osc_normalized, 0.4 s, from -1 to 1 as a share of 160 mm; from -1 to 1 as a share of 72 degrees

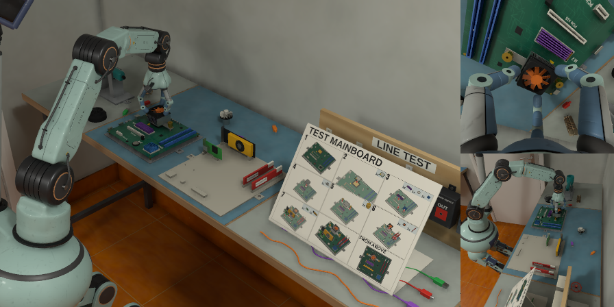R 524 210 76, -3 2 -100, -3 100 2, 66, tips 0 -40 146, 36 21 147, -36 21 146. Base. Camera -658 -1385 1148, 58 61 -54, 72 -69 0

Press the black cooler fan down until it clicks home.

[-0.004, -0.017, 0.065, -0.008, -0.023, 0.001, 0.08, 0.000, 0.000, 0.000, 0.000, 0.000, 0.000, 0.000, 0.000, 0.000, 0.000, 0.000, 0.000]
